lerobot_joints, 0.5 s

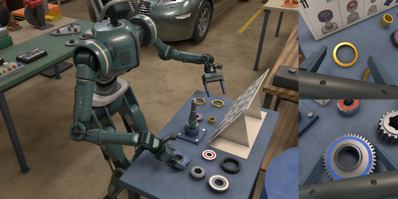R joints 10 35 -13 96 -116 62 -41, 503 -229 819, 46 53 -71, 76 -64 1, 109. L joints 3 46 -2 102 -109 62 -36, 484 319 863, 52 -46 -72, -66 -75 0, 88. Torso joints 416. Base. Camera 894 -1123 1756, -43 72 -54, 86 51 -1
{"right_j1.pos": 10.3, "right_j2.pos": 35.1, "right_j3.pos": -13.2, "right_j4.pos": 96.4, "right_j5.pos": -116.1, "right_j6.pos": 61.6, "right_j7.pos": -40.7, "right_grip.pos": 99, "left_j1.pos": 2.5, "left_j2.pos": 46.2, "left_j3.pos": -1.9, "left_j4.pos": 101.9, "left_j5.pos": -108.6, "left_j6.pos": 62.0, "left_j7.pos": -35.6, "left_grip.pos": 80, "t1.pos": 416.0, "forward.pos": 0.0, "left.pos": 0.0, "turn_left.pos": 0.0}

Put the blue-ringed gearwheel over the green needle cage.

{"right_j1.pos": 10.6, "right_j2.pos": 35.4, "right_j3.pos": -11.9, "right_j4.pos": 99.1, "right_j5.pos": -116.6, "right_j6.pos": 64.1, "right_j7.pos": -38.6, "right_grip.pos": 84, "left_j1.pos": 2.3, "left_j2.pos": 46.3, "left_j3.pos": -1.7, "left_j4.pos": 102.1, "left_j5.pos": -108.4, "left_j6.pos": 61.9, "left_j7.pos": -35.6, "left_grip.pos": 80, "t1.pos": 416.0, "forward.pos": 0.0, "left.pos": 0.1, "turn_left.pos": 0.0}
